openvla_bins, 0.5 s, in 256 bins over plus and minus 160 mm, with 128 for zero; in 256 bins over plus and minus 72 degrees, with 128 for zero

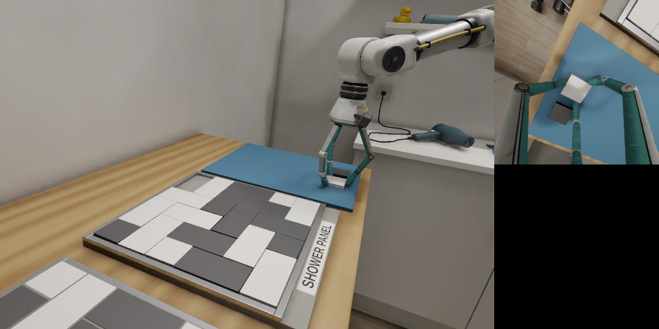R 221 38 741, -8 93 35, -91 -22 36, 51, tips 0 -30 199, 29 16 199, -29 16 199. Base. Camera 303, 8 -93 -36

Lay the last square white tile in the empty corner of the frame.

60 109 109 128 165 148 53 128 128 128 127 128 127 128 129 128 128 128 128
